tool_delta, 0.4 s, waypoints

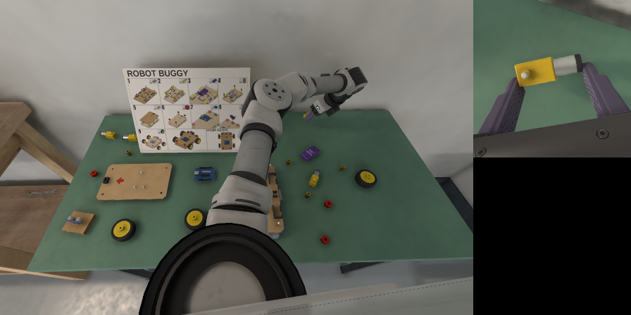R 318 576 627, -17 93 33, 85 -4 52, 62. Base. Head -7 54. Camera 634, 0 81 58, 100 0 0

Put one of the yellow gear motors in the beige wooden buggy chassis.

R483373419477470461498 B500500500
